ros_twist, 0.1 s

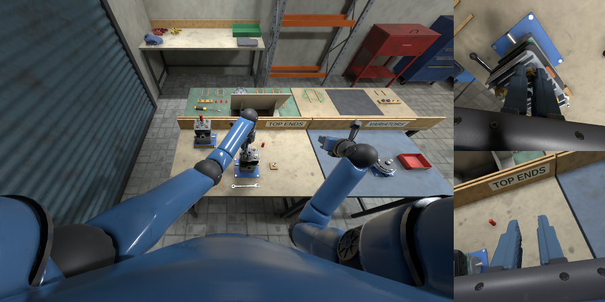R 522 -437 377, 78 -12 -62, -16 -99 0, 24. L 601 -99 212, 0 0 -100, 67 -74 0, 12. Base. Head 0 56. Camera 102 0 907, 56 0 -83, 0 -100 0

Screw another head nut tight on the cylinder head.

right_twist: {linear: {x: 0.000, y: 0.000, z: 0.000}, angular: {x: 0.00, y: 0.00, z: 0.00}}
right_gripper: {position: 0.024}
left_twist: {linear: {x: 0.000, y: 0.000, z: 0.000}, angular: {x: 0.01, y: -0.04, z: -2.11}}
left_gripper: {position: 0.009}
cmd_vel: {linear: {x: 0.000, y: 0.000}, angular: {z: 0.00}}
head: {pan: 0.00, tilt: 0.00}
